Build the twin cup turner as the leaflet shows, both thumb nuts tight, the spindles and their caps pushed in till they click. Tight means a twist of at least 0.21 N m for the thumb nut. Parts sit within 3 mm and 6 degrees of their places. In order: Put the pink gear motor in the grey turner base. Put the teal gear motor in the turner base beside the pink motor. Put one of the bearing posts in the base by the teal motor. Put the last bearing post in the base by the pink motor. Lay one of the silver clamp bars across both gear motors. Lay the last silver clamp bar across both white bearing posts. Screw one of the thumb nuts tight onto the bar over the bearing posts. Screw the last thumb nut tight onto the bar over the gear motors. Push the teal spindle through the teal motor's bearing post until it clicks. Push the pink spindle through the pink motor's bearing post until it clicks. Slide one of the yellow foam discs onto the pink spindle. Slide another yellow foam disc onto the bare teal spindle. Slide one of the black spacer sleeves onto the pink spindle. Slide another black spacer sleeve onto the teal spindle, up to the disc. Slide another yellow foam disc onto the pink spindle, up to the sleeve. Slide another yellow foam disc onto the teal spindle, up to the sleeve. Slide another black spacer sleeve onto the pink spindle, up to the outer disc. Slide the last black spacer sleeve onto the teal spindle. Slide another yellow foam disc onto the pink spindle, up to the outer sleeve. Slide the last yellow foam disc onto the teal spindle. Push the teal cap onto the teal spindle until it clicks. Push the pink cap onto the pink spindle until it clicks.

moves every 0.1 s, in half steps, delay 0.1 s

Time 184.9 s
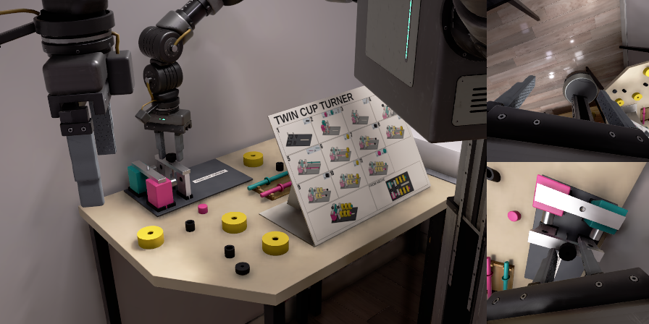C525 R451642571499600500401499516039e493535597 L461559378500600500490500599110e520480358

R501500498500382500500
R498498499500424500500
R500500500500468500500
hold
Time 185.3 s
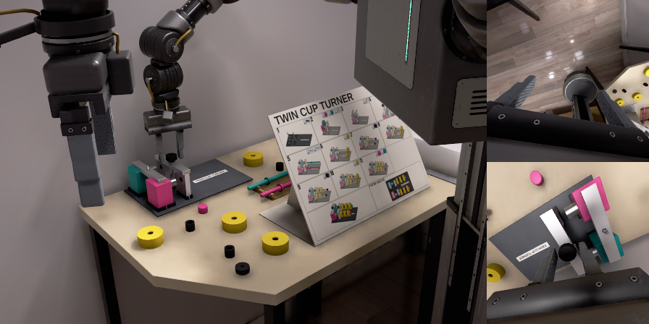C525 R451642571499600500408499460039e493534596 L461559378500600500490500599110e520481358

hold
R502500501500550500461
R500500500500600500500
R502500501498624499500
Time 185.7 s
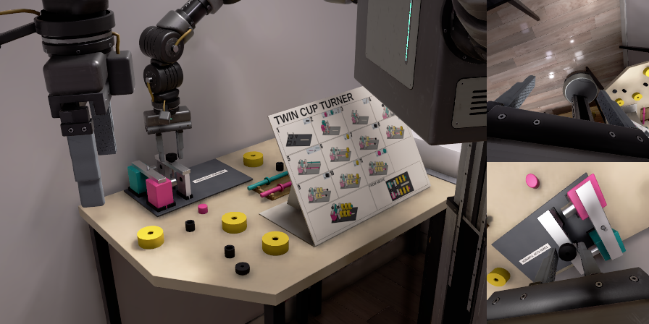C525 R451642571499600500400499491028e493535597 L461559378500600500490500599110e520481358

R500500500500626500500
R500500500500626500500
R500500500500628500500
R500500500500626500500
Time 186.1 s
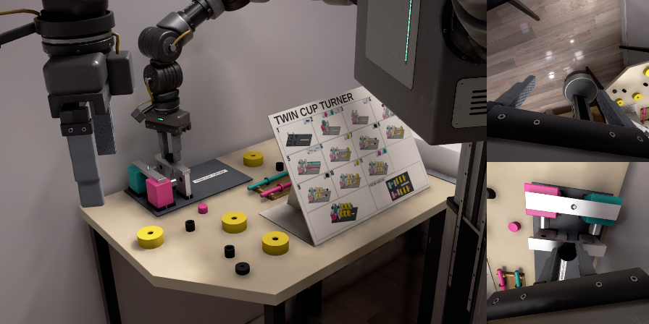C525 R451642571500600500429499571028e495540599 L461559378500600500490500599110e520481358

R500500500500628500500
R500500500500628500500e508514503
R500500500500626500500
R500500500500624500500
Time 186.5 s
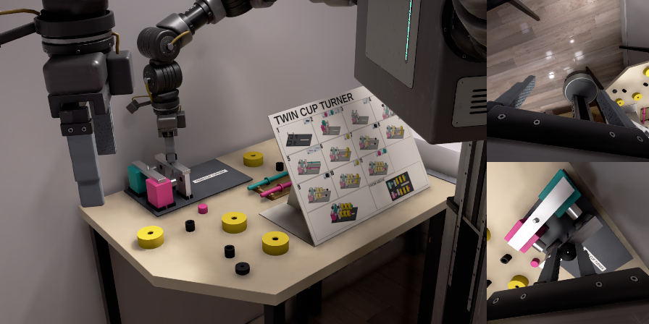C525 R451642571500600501510499599028e496543599 L461559378500600500490500599110e520480358

R500500500500626500500
R501500498500626500500
R501500498500628500500e503510502
R501500498500628500500
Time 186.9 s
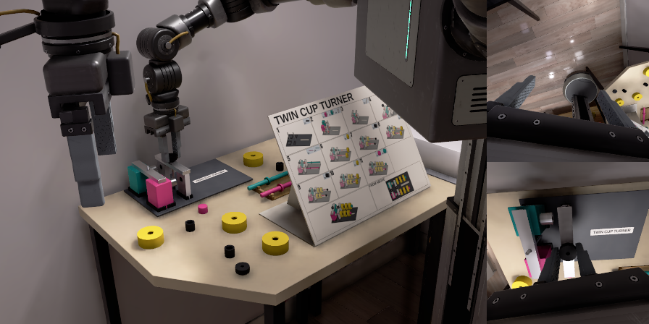C525 R451642571500600500584500555028e498547600 L461559378500600500490500599110e520480358

R501500498500626500500
R501500498500626500500
R501500498500626500500
R501500498500626500500
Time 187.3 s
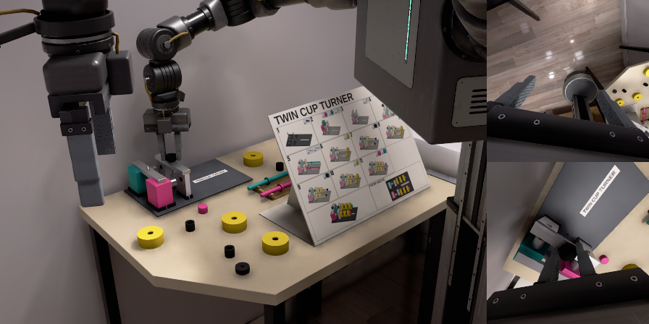C525 R451642571501600500596499471028e499550600 L461559378500600500490500599110e520480358

R498500499500626500500e498500499
R498500499500626500500
R498500499500626500500e500500500
R498500499500628500500e500500500
